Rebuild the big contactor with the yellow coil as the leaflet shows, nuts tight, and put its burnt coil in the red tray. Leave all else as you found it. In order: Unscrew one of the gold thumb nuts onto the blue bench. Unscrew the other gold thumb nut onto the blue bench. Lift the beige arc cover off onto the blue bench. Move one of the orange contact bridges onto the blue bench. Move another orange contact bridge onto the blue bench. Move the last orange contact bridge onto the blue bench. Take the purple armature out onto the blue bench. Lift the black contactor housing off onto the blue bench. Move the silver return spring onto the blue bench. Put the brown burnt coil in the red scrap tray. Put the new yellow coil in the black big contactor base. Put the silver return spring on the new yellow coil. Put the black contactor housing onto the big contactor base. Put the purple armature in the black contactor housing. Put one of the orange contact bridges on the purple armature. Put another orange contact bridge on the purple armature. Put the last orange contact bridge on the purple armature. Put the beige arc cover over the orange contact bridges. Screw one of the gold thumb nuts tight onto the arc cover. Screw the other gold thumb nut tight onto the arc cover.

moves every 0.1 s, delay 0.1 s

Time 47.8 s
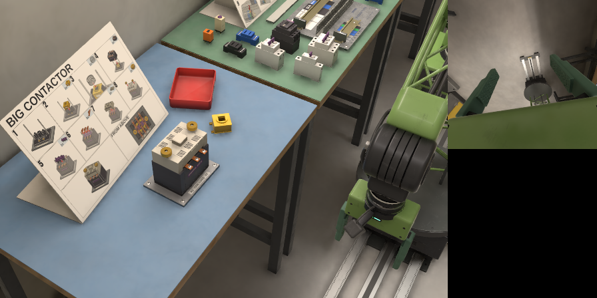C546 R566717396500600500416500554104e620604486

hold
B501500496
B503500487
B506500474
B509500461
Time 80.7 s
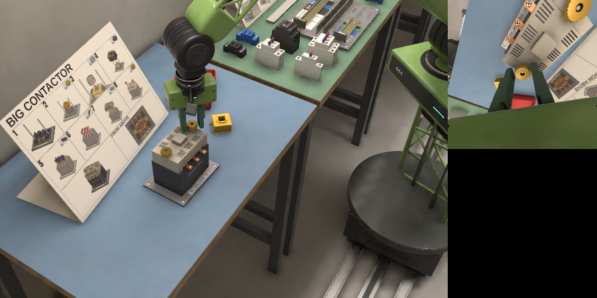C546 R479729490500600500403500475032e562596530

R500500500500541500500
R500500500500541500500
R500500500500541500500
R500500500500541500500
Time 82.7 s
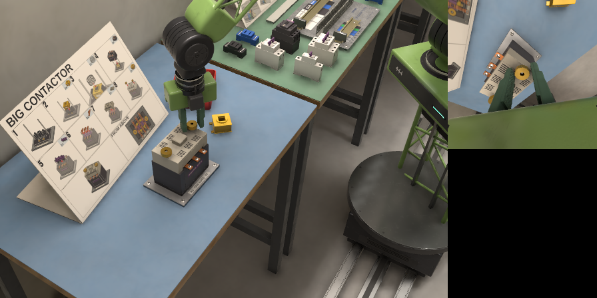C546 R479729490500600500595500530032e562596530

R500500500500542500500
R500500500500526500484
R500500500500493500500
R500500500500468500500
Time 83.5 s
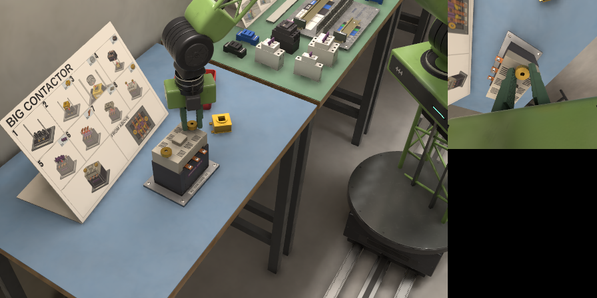C546 R479729490500600500595500530025e562596530

R500500500500459500500
R500500500500459500500
R500500500500458500500
R500500500500458500500
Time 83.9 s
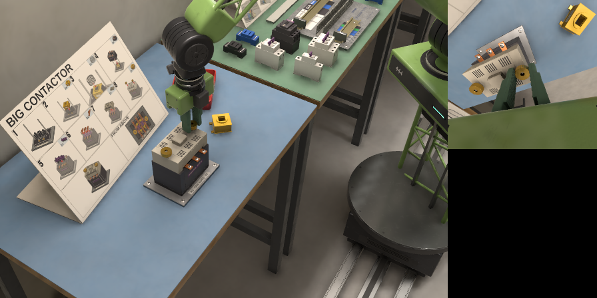C546 R479729490500600500561500580025e562596530

R500500500500459500500
R500500500500459500500
R500500500500459500500
R500500500500459500500
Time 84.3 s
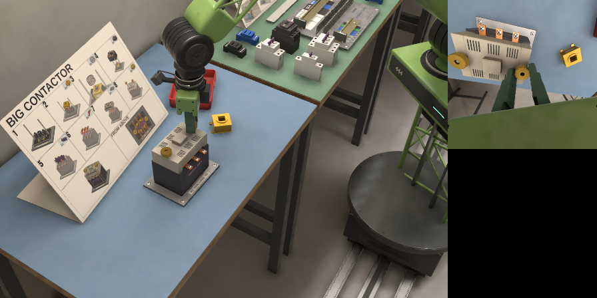C546 R479729490500600500503500600025e562596530

R500500500500459500500
R500500500500458500500
R500500500500458500500
R500500500500459500500
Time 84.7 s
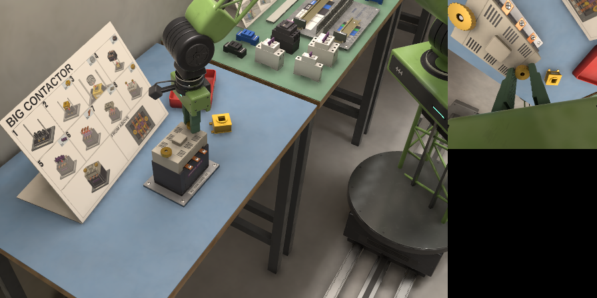C546 R479729490500600500444500583025e562596530

R500500500500459500500
R500500500500459499500
R500500500500459499500
R500500500500459500500
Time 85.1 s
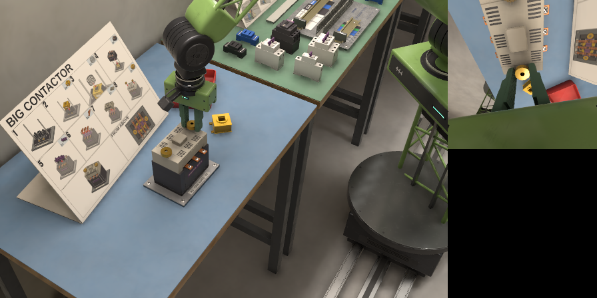C546 R479729490500600500407500536025e562596530

R500500500500459500500
R500500500500459500500
R500500500500458500500
R500500500500458500500
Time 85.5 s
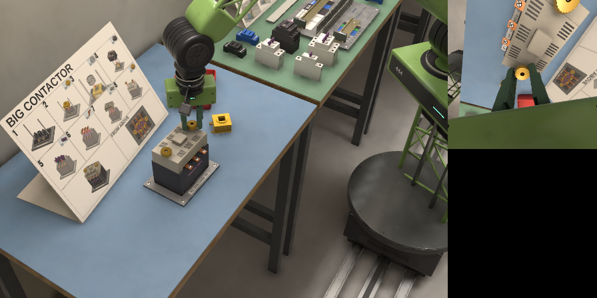C546 R479729490500600500403500475025e562596530

R500500500500459500500
R500500500500459500500
R500500500500459500500
R500500500500459500500
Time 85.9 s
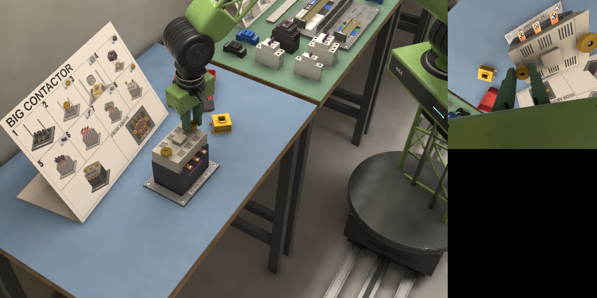C546 R479729490500600500436500424024e562596530

R500500500500459500500
R500500500500458500500
R500500500500459500500
R500499500500470500500
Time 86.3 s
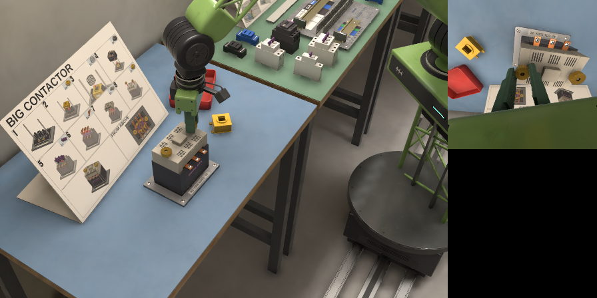C546 R479729490500600500492500400025e562596530

R500497500500486500500
hold
hold
hold
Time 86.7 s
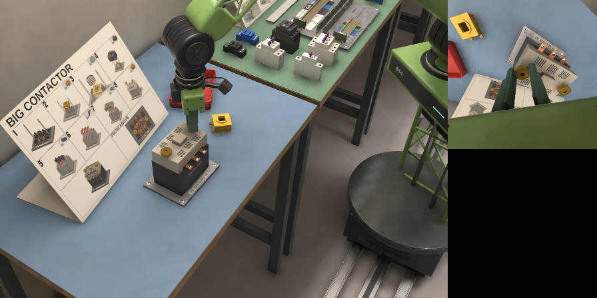C546 R479728490500600500520500402025e562595530

R500491500
R500482500500502500500
R504480499500511500500
R509485497500521500500
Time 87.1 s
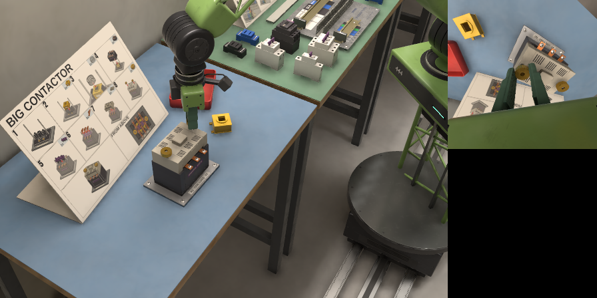C546 R479725490500600500518500402025e564594531

R515492494500530500500
R519497492500535500500
R520503492500538499500
R520507493500539499500
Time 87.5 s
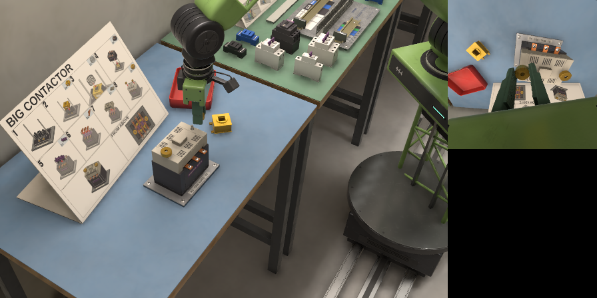C546 R485720487499600500477500403025e569590531

R518509493500539500500
R517511493500539500500
R515512494500540499500
R513514495500540499500
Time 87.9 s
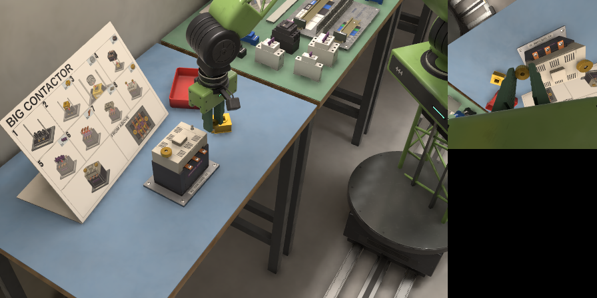C546 R492724484500600500433500426025e572589528

R512515496500539500500
R511515496500539500500
R510515496500540500500
R509517496500540500500
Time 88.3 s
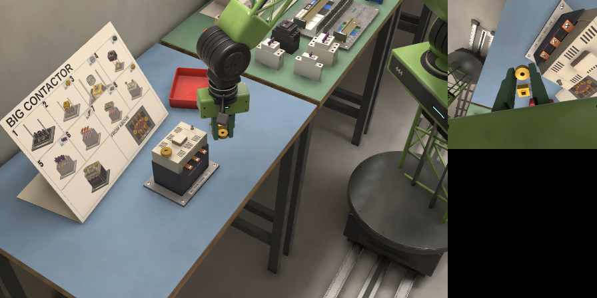C546 R498730482500600500401500483025e572590526

R508518497500539500500
R507518497500539500500
R506518498500540500500
R505519498500540500500
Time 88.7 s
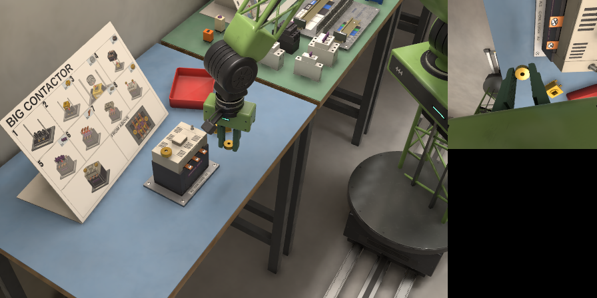C546 R502738481500600500409500541025e571592523

R505520498500539500500
R505521498500539500500
R504522499500540500500
R502523499500539500500
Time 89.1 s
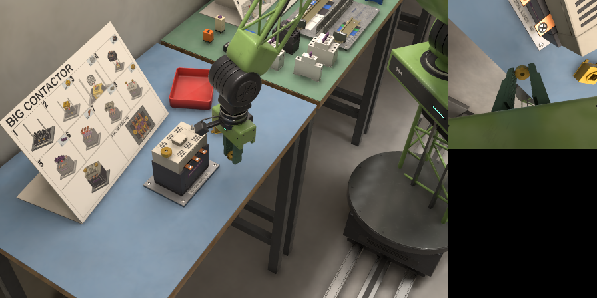C546 R504747480500600500448500585025e568596520

R502524499500535500500
R501523499500530500500
R500519500500518500500
R500515500500507500500
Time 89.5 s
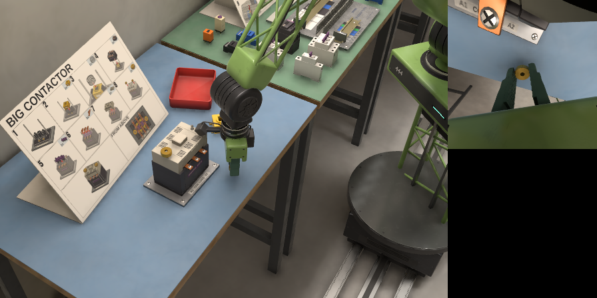C546 R505756479500600500492500600025e563601516

R500509500
R501503500500500500510
R500500500
hold
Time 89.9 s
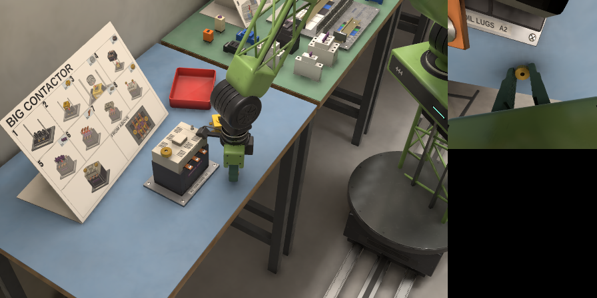C546 R505761479500600500504500600025e561604515

hold
hold
hold
R500487500500501500500
R500473500500504500500
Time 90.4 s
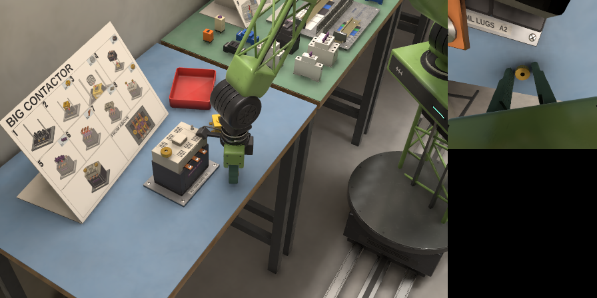C546 R505761479500600500504500600035e561604515

R500462500500516500500
R497460499500529500500
R494459499500536500500
R493462498500538500500
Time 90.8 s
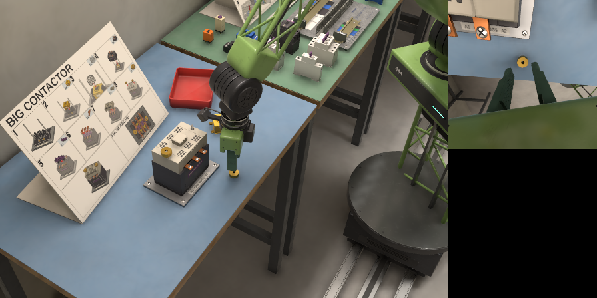C546 R504747479500600500527500596035e568596519

R490466497500538500500
R487469495500537500500
R484472495500537500500
R481475494500537500500
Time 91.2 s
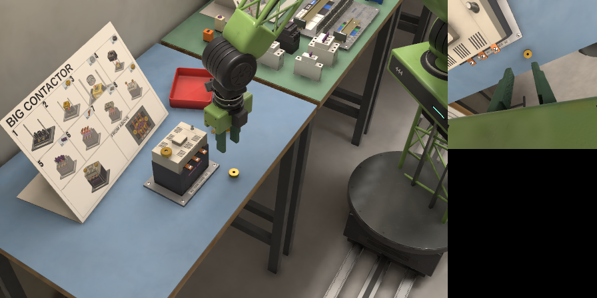C546 R500731478500600500574500567035e573590523

R477479493500538500500
R474483492500538500500
R471489491500537500500
R469493491500537501500
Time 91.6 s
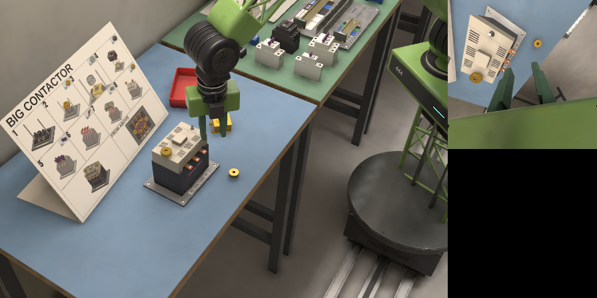C546 R490722475501600500599499517035e571592524

R467498490500537501500
R466503489500537500500
R466508489500535500500
R468513490500532500500
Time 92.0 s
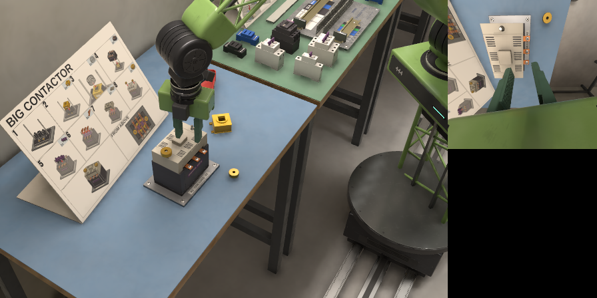C546 R476720471500600500593500462035e563599521

R476515493500525501500
R484517496500517501500
R493514498500509501500
R498513499500503500477
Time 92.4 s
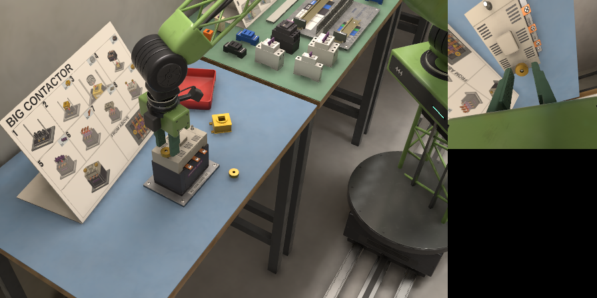C546 R466726468500600500574500432035e554609518

R501508500
hold
R500500500
hold
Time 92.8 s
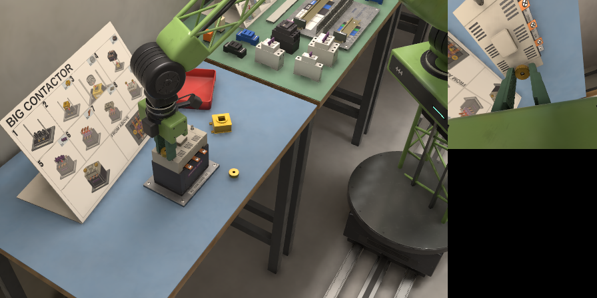C546 R465730468500600500570500429025e553611517

hold
hold
hold
R500500500500483500500
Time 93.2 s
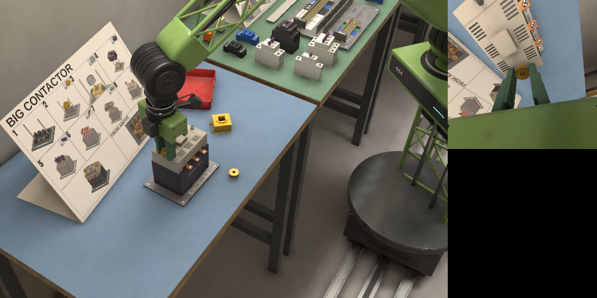C546 R465730468500600500570500429024e553611517

R500500500500466500500
R500500500500460500500
R500500500500459500500
R500500500500459500500
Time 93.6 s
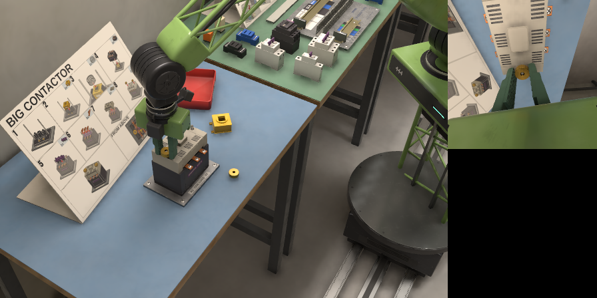C546 R465730468500600500595500468024e553611517

R500500500500459500500
R500500500500459500500
R500500500500460500500
R500500500500460500500
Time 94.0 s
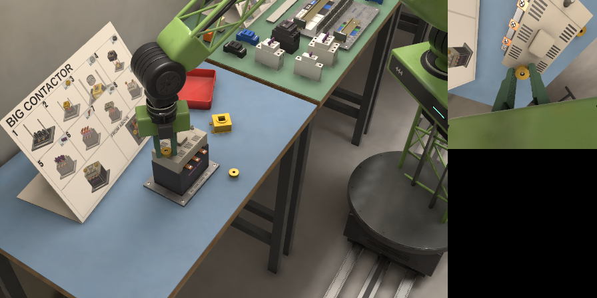C546 R465730468500600500598500521024e553611517

R500500500500459500500
R500500500500459500500
R500500500500459500500
R500500500500459500500
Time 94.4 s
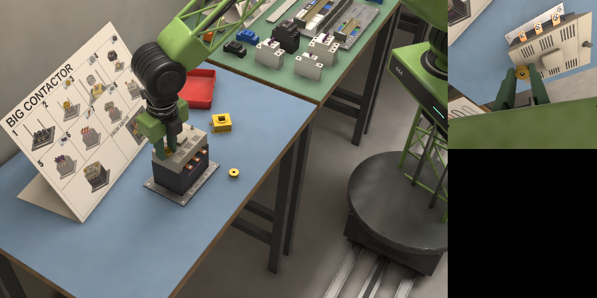C546 R465730468500600500568500573024e553610517

R500500500500459499500
R500500500500460499500
R500500500500460500500
R500500500500459500500
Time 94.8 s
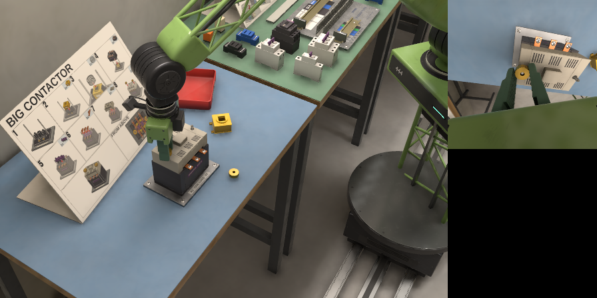C546 R465730468500600500507500600024e553611517

R500500500500459500500
R500500500500459500500
R500500500500459500500
R500500500500460500500
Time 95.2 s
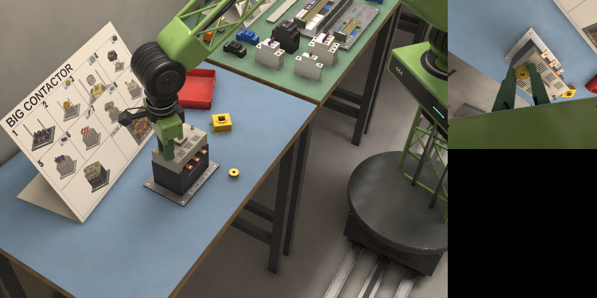C546 R465730468500600500455500589024e553610517

R500500500500460500500
R500500500500459500500
R500500500500459500500
R500500500500459500500
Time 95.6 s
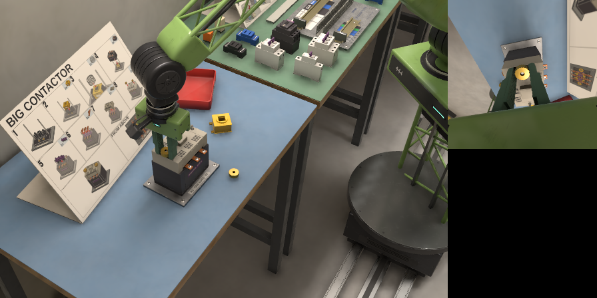C546 R465730468500600500408500540024e553610517

R500500500500459500500
R500500500500459500500
R500500500500460500500
R500500500500460500500
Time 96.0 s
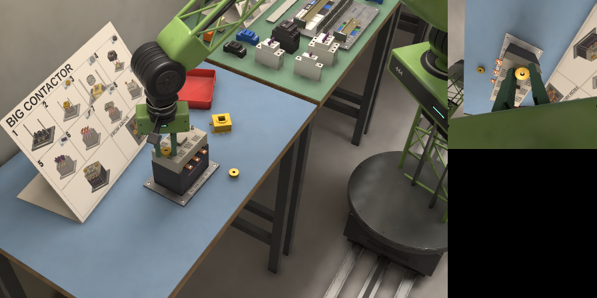C546 R465730468500600500402500480024e553610517

R500500500500459500500
R500500500500459500500
R500500500500459500500
R500500500500459500500
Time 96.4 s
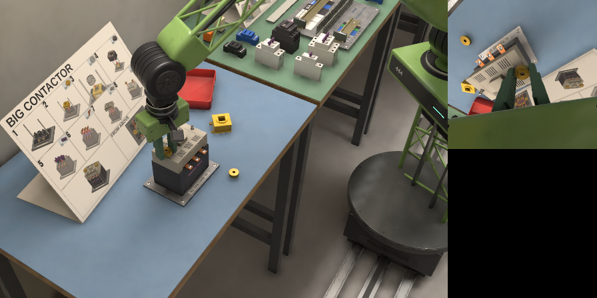C546 R465730468500600500425500433024e553610517

R500500500500459500500
R500500500500460500500
R500500500500460500500
R500500500500459500500
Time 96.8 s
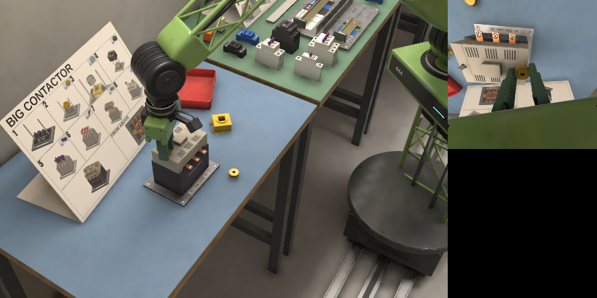C546 R465730468500600500484500401024e553610517

R500500500500469500510
R500500500500500500507
R500500500500528500500
R500500500500540500500
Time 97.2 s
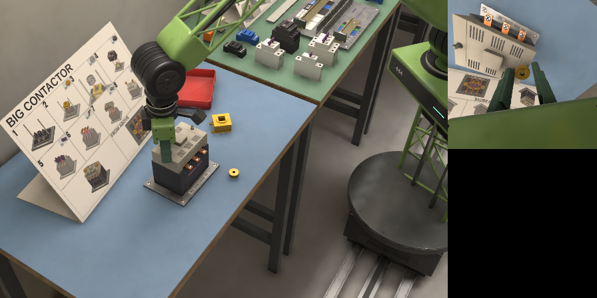C546 R465730468500600500512500401035e553610517

R500500500500542500500
R500500500500541500500
R500500500500541500500
R500500500500541500500
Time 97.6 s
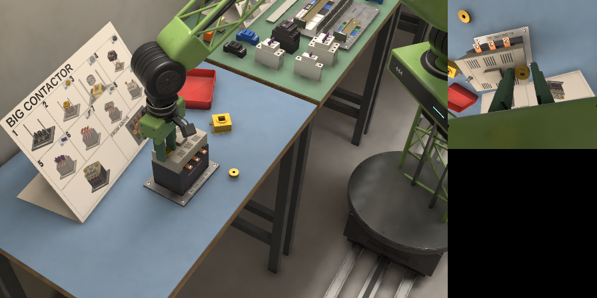C546 R465730468500600500447500415032e553610517

R500500500500541500500
R500500500500541500500
R500500500500541500500
R500500500500541500500
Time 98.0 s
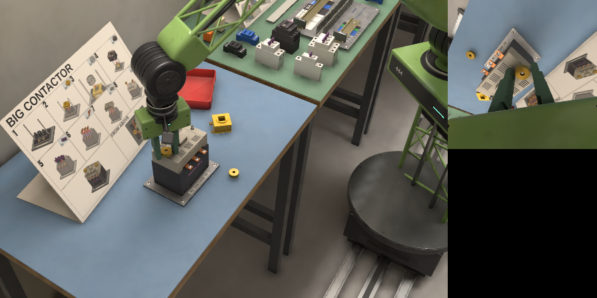C546 R465730468500600500408500462032e553610517

R500500500500542500500
R500500500500542500500
R500500500500541500500
R500500500500541500500
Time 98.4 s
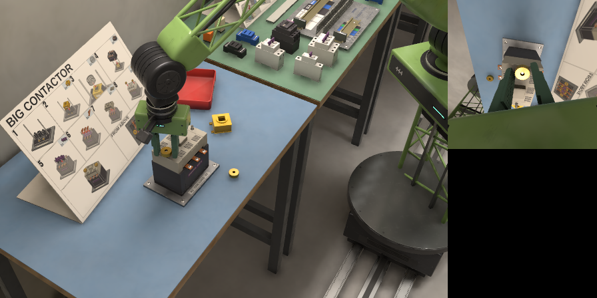C546 R465730468500600500403500523032e553610517

R500500500500541500500
R500500500500541500500
R500500500500541500500
R500500500500541500500
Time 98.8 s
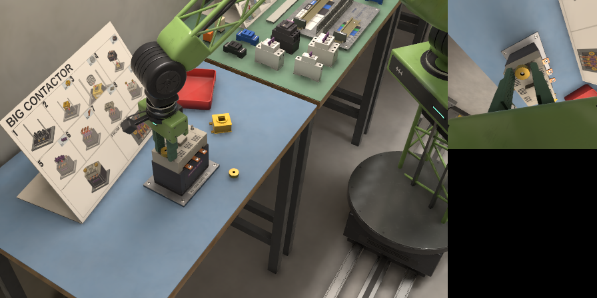C546 R465730468500600500434500575032e553610517

R500500500500541500500
R500500500500541500500
R500500500500541500500
R500500500500541500500
